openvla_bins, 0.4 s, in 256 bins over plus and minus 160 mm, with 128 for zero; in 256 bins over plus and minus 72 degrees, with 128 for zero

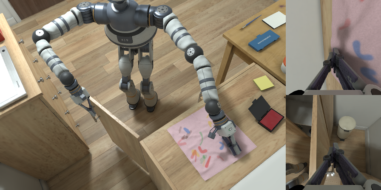R -271 95 1236, 46 77 44, -73 61 -31, 0. L 425 253 1036, 49 86 10, -24 2 97, 0. Camera 1866, -10 -53 -84

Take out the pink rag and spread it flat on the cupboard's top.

140 117 134 127 128 126 0 127 122 119 128 128 128 0
